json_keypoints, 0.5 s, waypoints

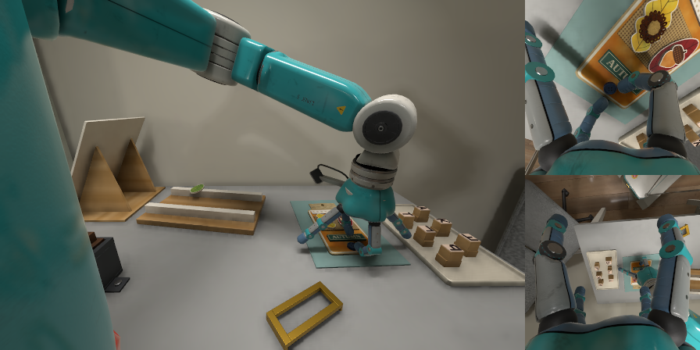R 418 -32 1057, 0 0 -100, 0 100 0, 126, tips 0 -73 123, 72 0 123, 0 72 123, -72 0 123. L 456 186 818, 10 9 -99, 61 78 13, 22, tips 0 18 112, 96 0 109, 0 -17 111, -95 0 109. Head 49 19. Camera 138 71 1048, 62 72 -33, 76 -65 0
{"right": {"points": [418.0, -32.2, 1177.2, 417.9, -105.2, 1057.1, 417.9, 40.9, 1057.2], "thumb": [0.0, -72.6, 123.2], "index": [72.4, 0.0, 123.3], "middle": [0.0, 72.4, 123.3], "ring": [-72.4, 0.0, 123.3]}, "left": {"points": [444.2, 174.9, 937.0, 468.7, 202.2, 820.9, 443.5, 169.6, 815.3], "thumb": [0.0, 17.7, 111.5], "index": [96.1, 0.0, 108.7], "middle": [0.0, -17.2, 111.4], "ring": [-95.2, 0.0, 109.4]}, "head": [0.861, 0.332]}

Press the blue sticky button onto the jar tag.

{"right": {"points": [418.0, -32.2, 1177.2, 417.9, -105.1, 1057.1, 417.8, 41.0, 1057.2]}, "left": {"points": [450.9, 187.9, 929.3, 478.1, 215.3, 813.8, 453.1, 182.9, 807.6], "thumb": [0.0, 17.1, 111.5], "index": [96.6, 0.0, 108.7], "middle": [0.0, -17.3, 111.3], "ring": [-96.4, 0.0, 108.3]}}
